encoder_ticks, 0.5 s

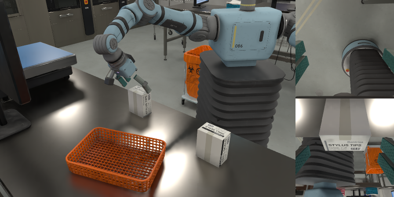R joints -42 124 59 -31 101 17, 280 -486 120, -39 39 -84, -71 -70 0, 110. L joints 65 0 45 0 -110 0, 552 212 1, 0 0 -100, 0 -100 0, 120. Torso joints 307. Camera 1148 -455 529, -88 1 -47, 3 100 -3
1566,3464,2716,1696,3195,2245,110,2789,2047,2555,2047,800,2048,120,307

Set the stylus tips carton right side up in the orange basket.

1500,3457,2731,1717,3121,2227,110,2789,2048,2555,2048,800,2047,120,307
